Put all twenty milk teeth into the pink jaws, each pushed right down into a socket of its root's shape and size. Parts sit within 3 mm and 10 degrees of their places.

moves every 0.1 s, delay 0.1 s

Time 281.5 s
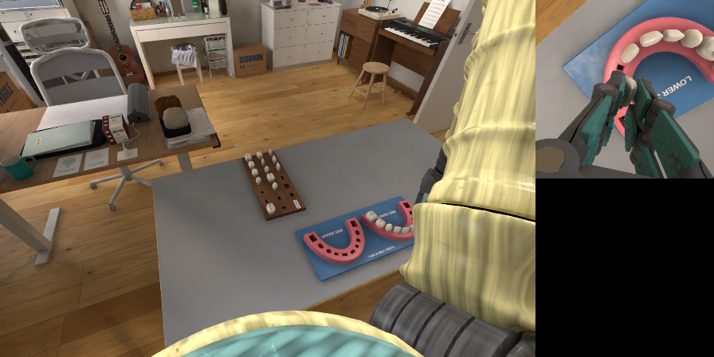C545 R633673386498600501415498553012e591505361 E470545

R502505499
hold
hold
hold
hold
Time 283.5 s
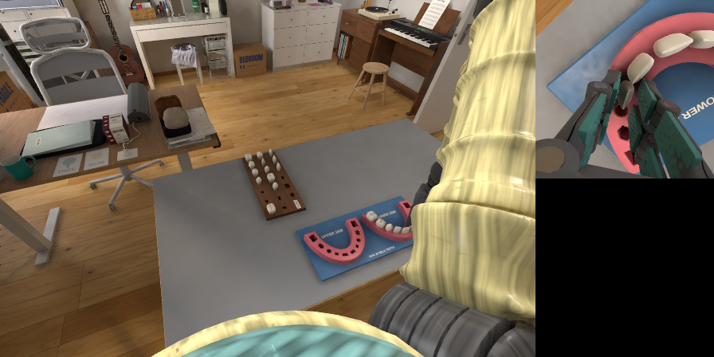C545 R633687385498600497416500554021e596518367 E470545

R501482501
R499474500
R489469502500498499513e476478497
R473468508500494499500e466477499
R457473515500491500500e463481502
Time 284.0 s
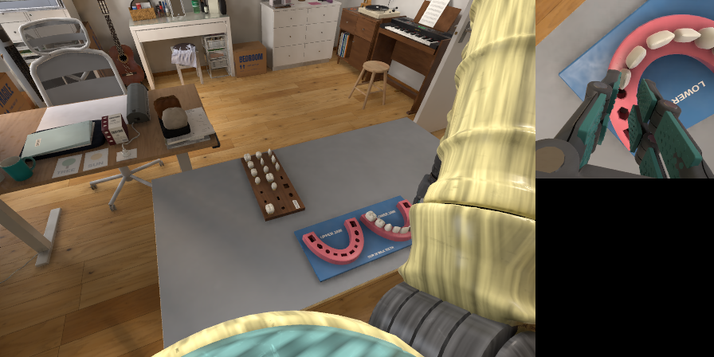C545 R627675387499600498414500551033e583506363 E470545

R448483517500490500500e463490506
R446492518500490500500e466497509
R446497519500490500500e468502510
R447500520500490501500e469504510
R449502521500490501500
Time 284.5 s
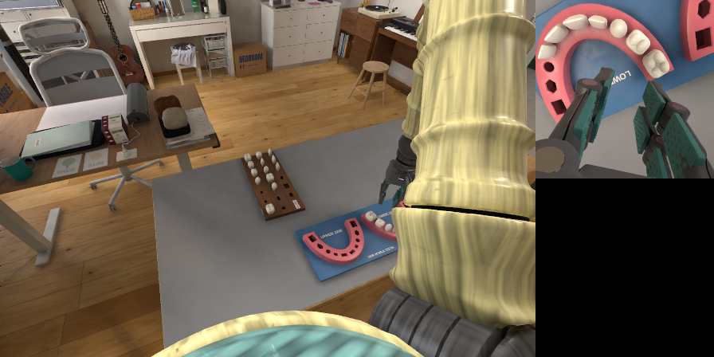C545 R601669398500600498406500534034e564502367 E470545

R451503523500490501500
R452503523500490501500
R449501521501490501500
R446498519501490501500
R446498519501490500500
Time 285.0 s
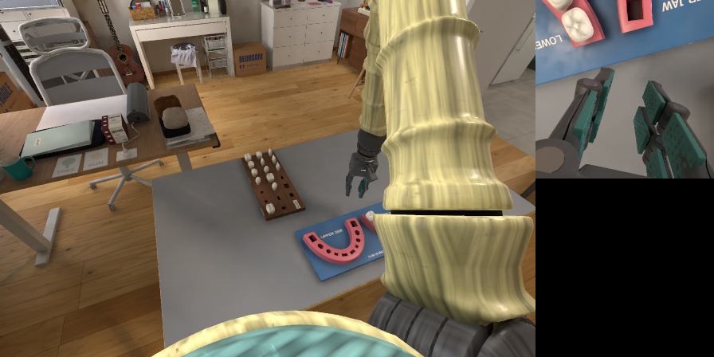C545 R573670409499600498401499515034e544503370 E470545

R447499520501490500500
R448500521501490501500e461505500
R449501520500490501500e461506499
R448500520500490500500e463507498
R447499519501490500500e465507497
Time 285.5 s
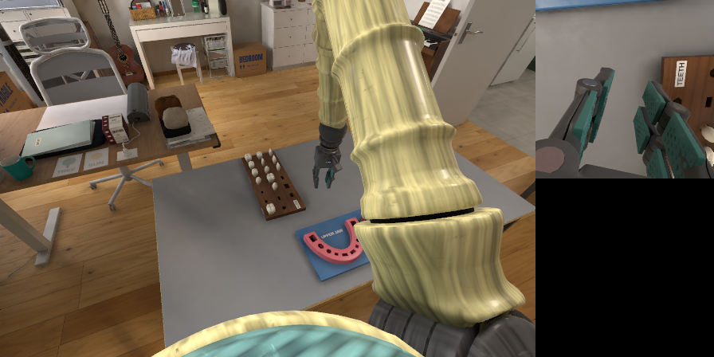C545 R543670422500600498400500495034e523507370 E470545

R447499520501490501500e466508497
R448501520501490501500
R448505520501490500500
R449508520501490500500
R454512517500490501500
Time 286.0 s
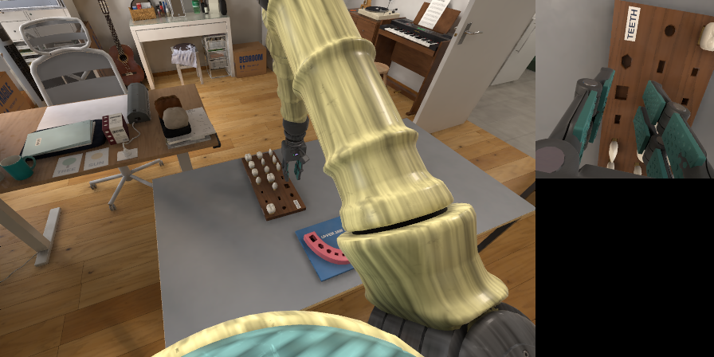C545 R518672432500600500403500478034e504514369 E470545

R465515514500491501500
R477517509501493500500
R489515504501496500500
R496510501501498501500
hold
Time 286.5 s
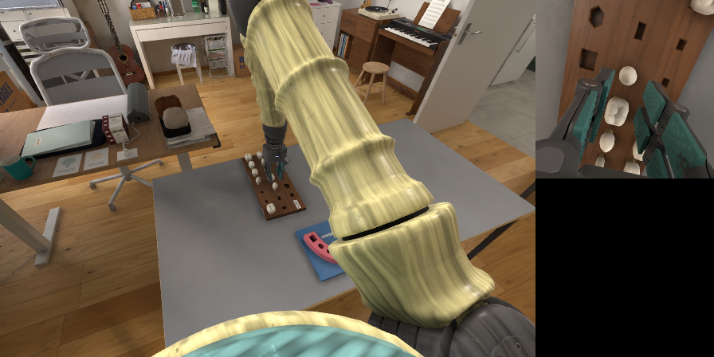C545 R507680437500600500406500467034e499522371 E470545

hold
R500499500500500500500
hold
hold
R500513499
